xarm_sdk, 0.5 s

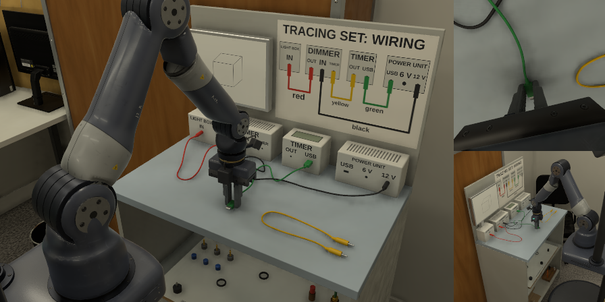R 458 -66 14, 0 0 -100, 6 -100 0, 16. Base. Camera -305 -578 663, 72 50 -48, 55 -83 -3
arm.set_servo_cartesian([457.6, -65.8, 13.5, -180.0, 0.2, 3.4])
arm.set_gripper_position(124)
base.move(0.0, 0.0, 0.0)

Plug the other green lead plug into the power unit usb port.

arm.set_servo_cartesian([484.9, -95.7, 72.9, -180.1, 0.0, 29.3])
arm.set_gripper_position(69)
